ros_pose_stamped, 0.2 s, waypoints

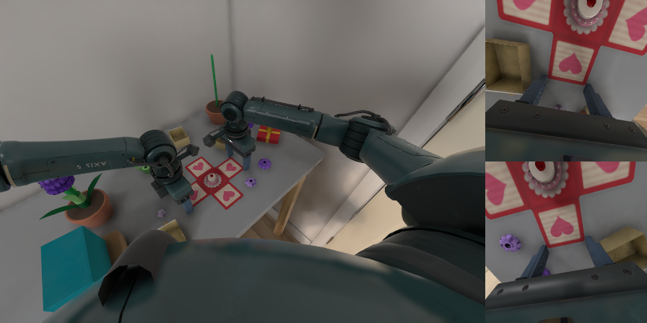R 501 -178 772, 1 -2 -100, 94 35 0, 69. L 423 25 772, 0 0 -100, -94 -35 0, 69. Base. Camera 100 -29 1272, 60 -25 -76, -38 -92 0
right_pose: {position: {x: 0.5007, y: -0.1780, z: 0.7722}, orientation: {x: 0.569, y: 0.822, z: -0.007, w: 0.010}}
right_gripper: {position: 0.0692}
left_pose: {position: {x: 0.4233, y: 0.0246, z: 0.7721}, orientation: {x: -0.823, y: 0.569, z: 0.003, w: 0.000}}
left_gripper: {position: 0.0690}
base: {forward: 0.0000, left: 0.0000, turn_left: 0.000}

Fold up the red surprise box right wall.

right_pose: {position: {x: 0.5008, y: -0.1764, z: 0.7772}, orientation: {x: 0.568, y: 0.822, z: -0.023, w: 0.035}}
right_gripper: {position: 0.0676}
left_pose: {position: {x: 0.4245, y: 0.0236, z: 0.7771}, orientation: {x: -0.822, y: 0.568, z: 0.028, w: 0.017}}
left_gripper: {position: 0.0664}
base: {forward: 0.0001, left: -0.0002, turn_left: 0.000}
